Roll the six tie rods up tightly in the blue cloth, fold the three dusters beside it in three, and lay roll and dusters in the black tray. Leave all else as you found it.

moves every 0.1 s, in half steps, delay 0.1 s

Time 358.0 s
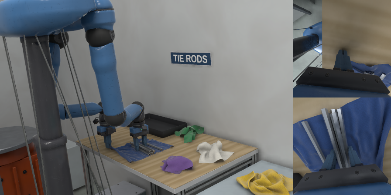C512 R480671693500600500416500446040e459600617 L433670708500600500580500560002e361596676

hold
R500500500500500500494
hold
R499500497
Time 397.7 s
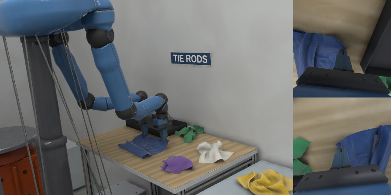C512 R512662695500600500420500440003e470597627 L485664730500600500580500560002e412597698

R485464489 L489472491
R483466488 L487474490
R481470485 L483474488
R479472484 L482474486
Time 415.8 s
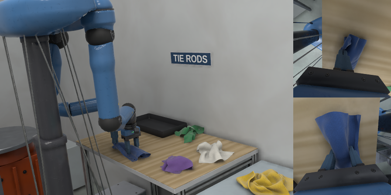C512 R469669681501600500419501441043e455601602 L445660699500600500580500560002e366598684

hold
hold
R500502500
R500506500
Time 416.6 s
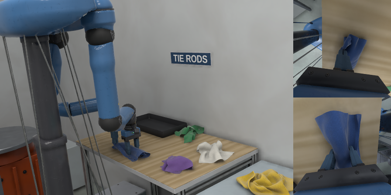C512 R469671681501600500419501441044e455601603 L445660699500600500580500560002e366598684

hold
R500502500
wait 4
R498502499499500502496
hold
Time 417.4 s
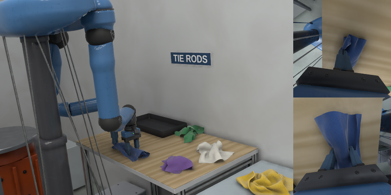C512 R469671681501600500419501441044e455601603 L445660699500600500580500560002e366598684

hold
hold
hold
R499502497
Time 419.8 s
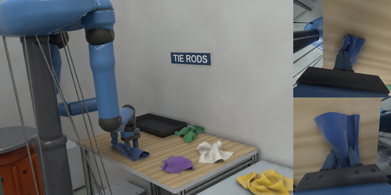C512 R469672680501600500419501441038e455601602 L444659698500600500580500560002e365598684

L494486493
L495486496
L497492497
hold
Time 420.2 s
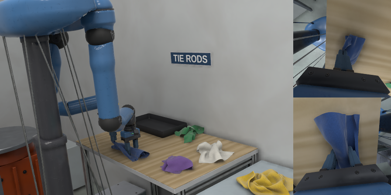C512 R469672680501600500419501441038e455601602 L443656697500600500580500560002e364598684

L500498500
hold
hold
hold
L497494497
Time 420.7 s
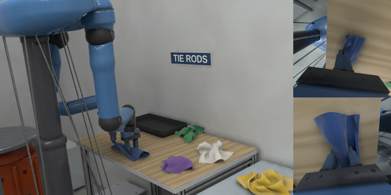C512 R469671680501600500419501441038e455601602 L443655697500600500580500560002e364598684

L492490492
L491488491
L491488491
L491488491
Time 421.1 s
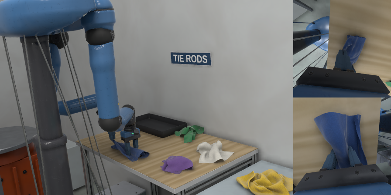C512 R469671680501600500419501441038e455601602 L442653695500600500580500560002e362597684

L489490491
L491488491
L492488492
L494492495
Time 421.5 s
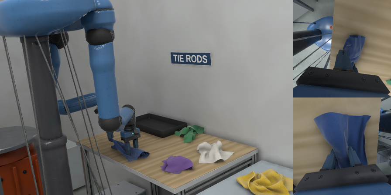C512 R469671680501600500419501441038e455601602 L440651693500600500580500560002e360596685

hold
hold
hold
R501502498 L499496497
L498492495
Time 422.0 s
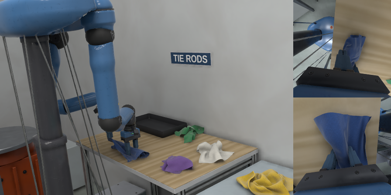C512 R469671680501600500419500441038e455601602 L439650693500600500580500560002e359596685

L496490494
L494490495
L494490493
L496490494
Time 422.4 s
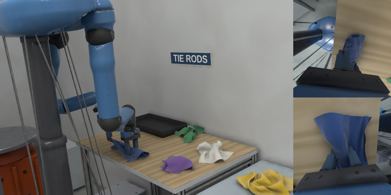C512 R468671680500600500419500441038e455601602 L438648691500600500580500560002e359596686

L497492497
hold
L497498501
hold
L496500500
L492510499
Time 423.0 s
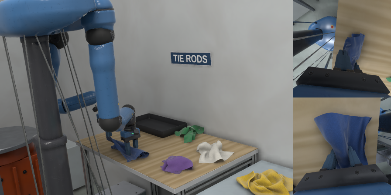C512 R468671680500600500419500441038e455601602 L438647690501600500580500560002e358596687

L491522496
L489526495
L489526495
L491528496
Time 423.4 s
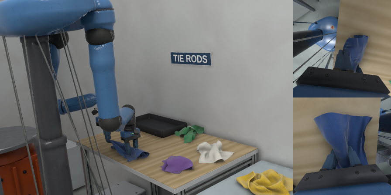C512 R468671680501600500419500441038e455601602 L436652690500600500580500560002e357595687

R501502498500500500505 L493528497
L493528497
L495526498
L497526501
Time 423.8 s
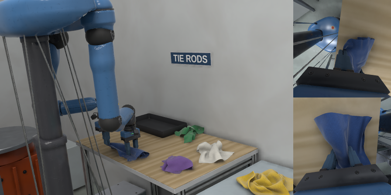C512 R468671680501600500419501441038e455601602 L435658689500600500580500560002e355595688

L497526501
L498524499
L498524499
L499524502
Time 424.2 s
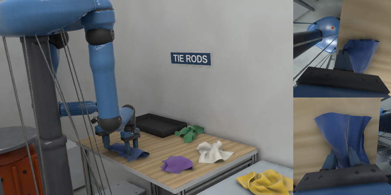C512 R469671680501600500419501441038e455601602 L434664689500600500580500560002e355594688

L499524502500500500518
hold
L500504500
hold
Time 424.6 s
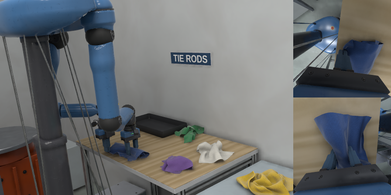C512 R469671680501600500419501441038e455601602 L434668689500600500580500560002e355595687

hold
hold
hold
hold
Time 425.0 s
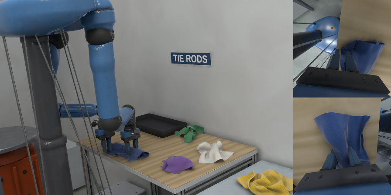C512 R469671680501600500419501441038e455601602 L434669689500600500580500560020e355595687

hold
hold
L500482500500500500504
L499466502500500500510
L503458503
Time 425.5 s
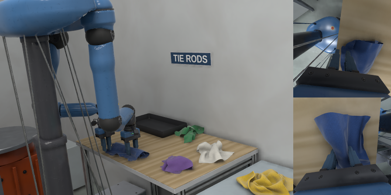C512 R469671680501600500419501441038e455601602 L434666689500600500580500560020e355595687

L508458506498500499516
L525470513496500498500
L542484523495500496508
L550492526495500496500
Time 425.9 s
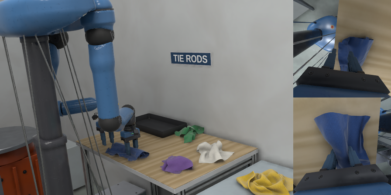C512 R468671680501600500419501441038e455601602 L437658692502600498580500560045e356595686

L550496526495502496508
L551496527495502496500
R500502500 L550498526495500496504
L541504521495500496500
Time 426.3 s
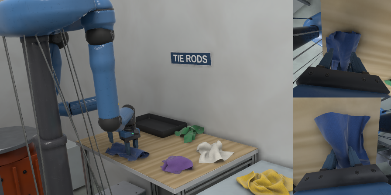C512 R469671680501600500419501441038e455601602 L449657698505600494581500559058e366598683

L531510514496500498500
L517518505498500499500
L507522499
L502514496
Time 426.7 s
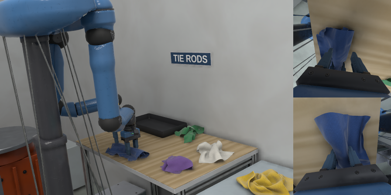C512 R469671680501600500419501441038e455601602 L454661700506599492581500559058e374600684

hold
hold
hold
L502508501500500500506
L504518502500500500512
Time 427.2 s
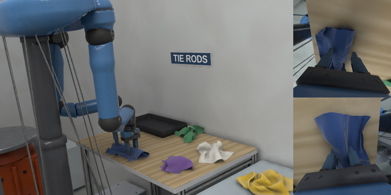C512 R469671680501600500419501441038e455601602 L454662700506599492581500559058e374600684

L504520502
L504518502
L502518501
L500514500
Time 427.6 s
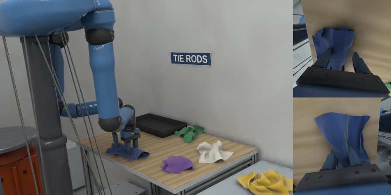C512 R469671680501600500419501441038e455601602 L455666700506599492581500559070e375600684

L500514500
L500512500
L500506500
L502502501
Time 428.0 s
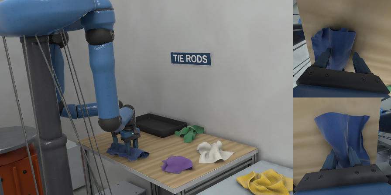C512 R469671680501600500419501441038e455601602 L455669700506599492581500559070e375600684

hold
L500500500
hold
hold
L500504500
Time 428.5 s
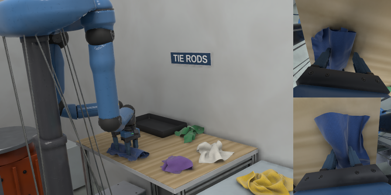C512 R469671680501600500419501441038e455601602 L455669700506599492581500559070e375600684

L500510500
L500512500
L500510500
L496506498
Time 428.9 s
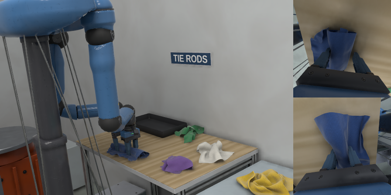C512 R469671680501600500419501441038e455601602 L455671700506599492581500559070e375600684

L494502495
L492502494
L492502494
L492502494
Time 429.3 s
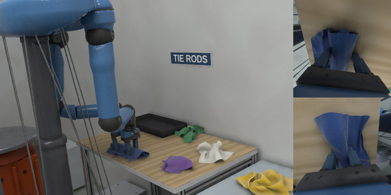C512 R468671680501600500419501441038e455601602 L454672699506599492581500559070e374600684

L492502494
hold
hold
hold
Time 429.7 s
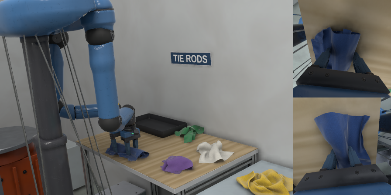C512 R468671680501600500419501441038e455601602 L453672698506599492581500559070e373600684

L498500499
L498496499500500500496
L498496499
hold
hold
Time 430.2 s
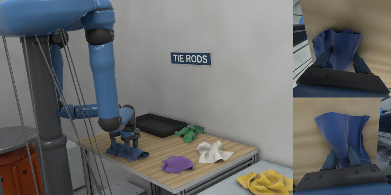C512 R468671680501600500419501441038e455601602 L452671698506599492581500559069e372599684

hold
hold
L501498498500500500495
L499498497
L498500499500500500495
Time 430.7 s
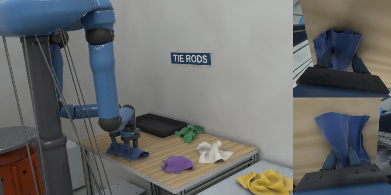C512 R468671680501600500419501441038e455601602 L452671698506599492581500559061e372599684

hold
L501500503500500500495
L503500503
L504500502500500500495
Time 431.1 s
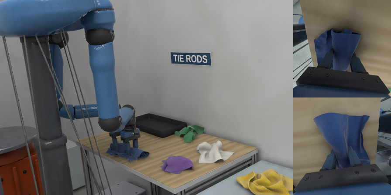C512 R468672680501600500420500440038e455601602 L453671698507599492581499559051e372599684

L505500502
L503500503500500500495
L503500503
L503500503499500502497
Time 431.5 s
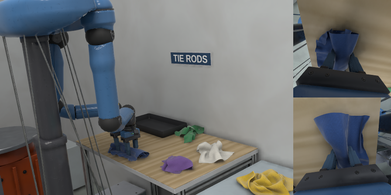C512 R468672680501600500420500441038e455601602 L454671699507599492580499559042e373600684

hold
R502502501500500500506
hold
L500500500500500500497
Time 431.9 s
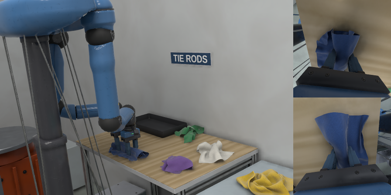C512 R469672680501600500420500441037e455601602 L454671699506599492580500559039e374600684

R500502500500502500505 L502500501
hold
hold
L500500500500500500494
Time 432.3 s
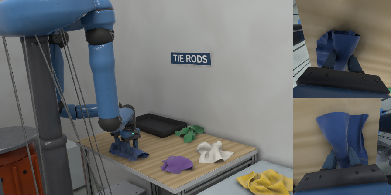C512 R469671680501600500419501441038e455601602 L454671700506599492580500560038e374600684

hold
L500500500500500500494
hold
hold
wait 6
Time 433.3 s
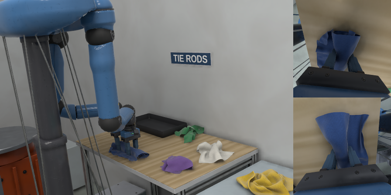C512 R469671680500600500419500441037e455601602 L454671700506599492580500560037e374600684

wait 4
R500502500500500500510
R500500500500500500515
hold
R500498500
hold
R500496500
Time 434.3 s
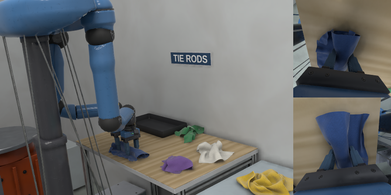C512 R469671680500600500419500441053e455601602 L454671700506599492580500560038e374600684

R501484498
R501472498
R502464496
R502462496
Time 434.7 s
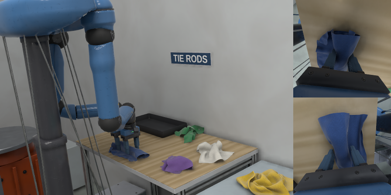C512 R469668680501600500419501441052e455601601 L454671700506599492580500560038e374600684

R500464489
R498470479500500500495
R494482464
R489492451497498501500
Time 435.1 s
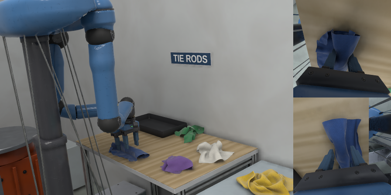C512 R469660677501600500419501441052e454601598 L454671700506599492580500560038e374600684

R488498444
R489500447500498500495
R489508460
R491518472500500500495
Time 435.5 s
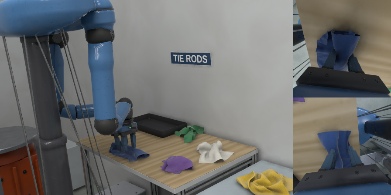C512 R466659666500600500420500440042e452600587 L454671700506599492580500560038e374600684

R494524484
R495524491500500500494
R497514497
hold
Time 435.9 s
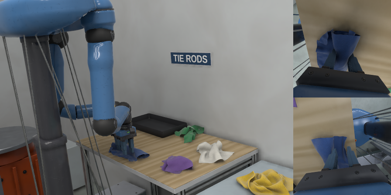C512 R465664661500600500420500440031e452599583 L454671700506599492580500560038e374600684

hold
R491510505
R485518509
R487520510500500500497
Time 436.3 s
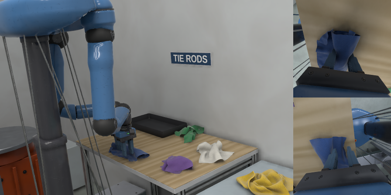C512 R464665661500600500420500440031e452599583 L454671700506599492580500560038e374600684

R490518507
R494516504
R497516501
R499516502
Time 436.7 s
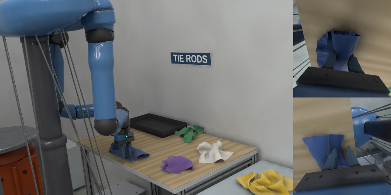C512 R462670663500600500420500440028e453599585 L454671700506599492580500560038e374600684

R500514500
R500508500
R500504500500500500496
R502504501
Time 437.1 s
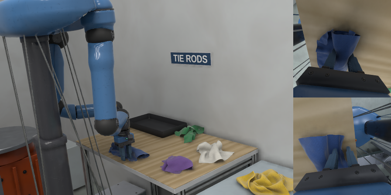C512 R461672663500600500420500440028e453599585 L454671700506599492580500560038e374600684

R502504501499500502495
R504504502
R504504502500500500495
R504504502
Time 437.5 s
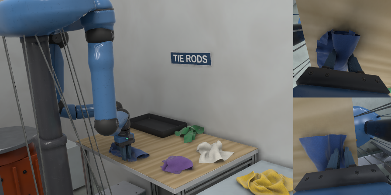C512 R462672664500600500420500440019e453599585 L454671700506599492580500560038e374600684

R504504502498500499496
R505504502
R504504502499500502497
R504504502
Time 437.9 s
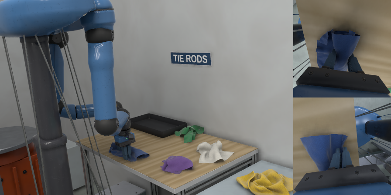C512 R463672664501600500420500440010e453600586 L454671700506599492580500560038e374600684

R504504502500500500497
R504504502
R504504502
hold
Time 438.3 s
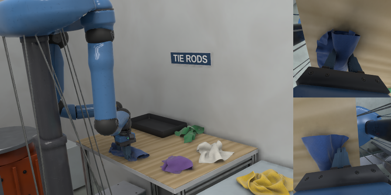C512 R463672665500600500420500440002e453600587 L454671700506599492580500560038e374600684

R503504499
R503504499500500500505
hold
hold
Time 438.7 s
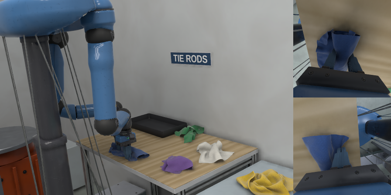C512 R463672665500600500420500440002e453600587 L454671700506599492580500560038e374600684

hold
hold
R501492498
R499482497
R499476497
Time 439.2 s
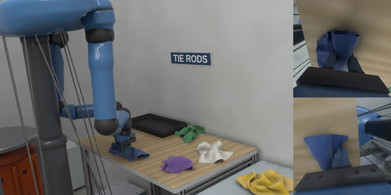C512 R464671665500600500420500440002e453600587 L454671700506599492580500560038e374600684

R498474499
R498476499
R498476499
R496476498
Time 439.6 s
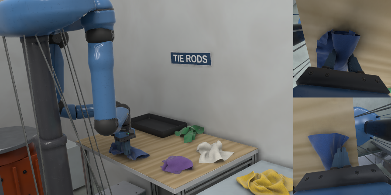C512 R463665664500600500420500440002e453599586 L454671700506599492580500560038e374600684

R496478498
R496478498
R496480498
R495480498
